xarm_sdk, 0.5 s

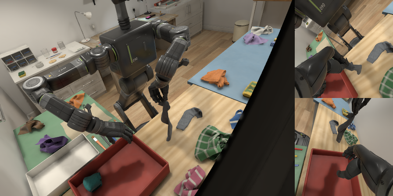R 344 -407 1002, 0 0 -100, 47 88 0, 56, tips 15 11 124, 22 83 125, 4 83 126, -13 83 122, -28 85 109. L 395 -151 1088, 17 -4 -98, 97 -17 18, 0, tips 15 -47 123, 25 -46 124, 5 -48 125, -13 -47 122, -28 -49 110. Base. Camera 843 -561 1619, -63 44 -64, 68 72 -17
right.set_servo_cartesian([344.5, -406.5, 1001.5, 180.0, 0.1, 152.1])
right.set_gripper_position(498)
right.move_thumb(15.1, 11.3, 124.5)
right.move_index(21.5, 82.6, 125.3)
right.move_middle(3.6, 82.7, 125.6)
right.move_ring(-12.6, 82.6, 121.7)
right.move_little(-27.5, 84.5, 109.1)
left.set_servo_cartesian([394.6, -151.2, 1087.9, 169.8, 0.3, 80.2])
left.set_gripper_position(0)
left.move_thumb(14.8, -47.0, 122.8)
left.move_index(24.7, -46.1, 124.3)
left.move_middle(5.1, -47.8, 125.3)
left.move_ring(-12.7, -46.5, 122.0)
left.move_little(-28.1, -49.0, 109.5)
base.move(0.0, 0.0, 0.0)

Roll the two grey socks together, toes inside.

right.set_gripper_position(501)
right.move_thumb(15.2, 11.1, 124.5)
right.move_index(21.5, 82.7, 125.3)
right.move_middle(3.6, 82.8, 125.6)
right.move_ring(-12.6, 83.0, 121.7)
right.move_little(-27.6, 84.7, 109.1)
left.set_servo_cartesian([388.9, -150.2, 1083.4, 169.9, 0.2, 82.4])
left.move_thumb(17.5, -65.4, 114.0)
left.move_index(19.7, -36.1, 119.8)
left.move_middle(4.6, -42.0, 122.3)
left.move_ring(-12.7, -46.5, 122.1)
left.move_little(-27.1, -49.7, 109.5)
base.move(-0.1, 0.0, 0.0)
